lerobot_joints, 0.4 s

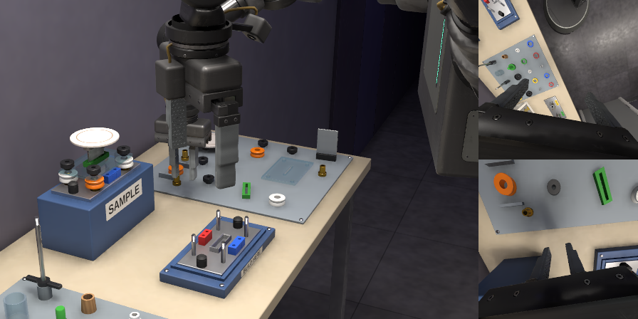R joints 88 26 -118 74 -61 6 58, 587 -280 72, -1 0 -100, -99 14 1, 29. L joints 147 47 -133 123 -74 32 -166, 419 360 400, 0 0 -100, -61 79 0, 110. Torso joints 896. Camera 268 1093 728, 13 -90 -41, -99 -15 1
{"right_j1.pos": 87.7, "right_j2.pos": 26.4, "right_j3.pos": -118.4, "right_j4.pos": 74.3, "right_j5.pos": -61.2, "right_j6.pos": 6.2, "right_j7.pos": 58.0, "right_grip.pos": 27, "left_j1.pos": 147.1, "left_j2.pos": 47.4, "left_j3.pos": -132.6, "left_j4.pos": 122.9, "left_j5.pos": -73.7, "left_j6.pos": 31.7, "left_j7.pos": -166.3, "left_grip.pos": 100, "t1.pos": 895.7}

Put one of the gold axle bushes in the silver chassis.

{"right_j1.pos": 86.4, "right_j2.pos": 27.3, "right_j3.pos": -124.9, "right_j4.pos": 59.3, "right_j5.pos": -55.8, "right_j6.pos": 14.8, "right_j7.pos": 43.4, "right_grip.pos": 27, "left_j1.pos": 147.1, "left_j2.pos": 47.4, "left_j3.pos": -132.7, "left_j4.pos": 122.8, "left_j5.pos": -73.7, "left_j6.pos": 31.7, "left_j7.pos": -166.4, "left_grip.pos": 100, "t1.pos": 895.5}
